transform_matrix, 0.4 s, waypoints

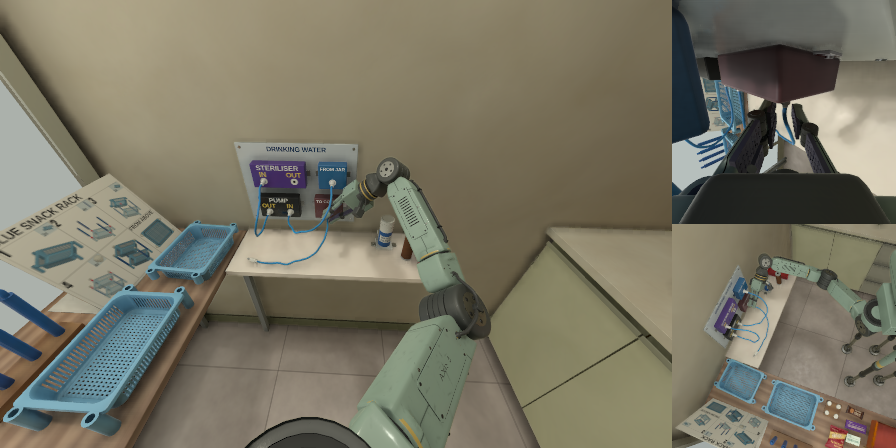R 829 -174 121, 35 63 -70, -20 -68 -71, 20. Base. Head -16 38. Camera 239 -24 564, 76 -22 -61, -28 -96 0
matrix: 0.916 -0.198 0.350 0.829 -0.386 -0.678 0.626 -0.174 0.114 -0.708 -0.697 0.121; gripper: 0.020
base: 0.000 0.000 0.000
head: -0.279 0.662

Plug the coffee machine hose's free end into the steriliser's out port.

matrix: 0.915 -0.207 0.346 0.825 -0.389 -0.677 0.625 -0.177 0.104 -0.706 -0.700 0.123
head: -0.268 0.664
